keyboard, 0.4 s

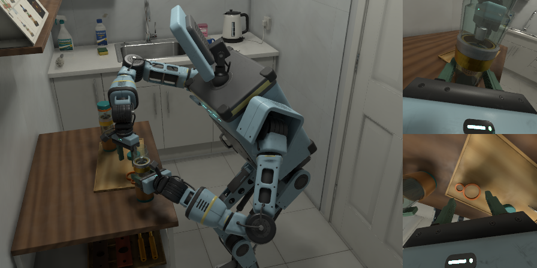R -313 842 1359, 0 100 -1, -78 0 63, 68. L -242 832 1246, -65 15 74, 75 1 66, 58. Base. Camera 939, -1 47 88, 100 2 0

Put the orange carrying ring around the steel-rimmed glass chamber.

R> d6 f24 w12 q9 L> x11
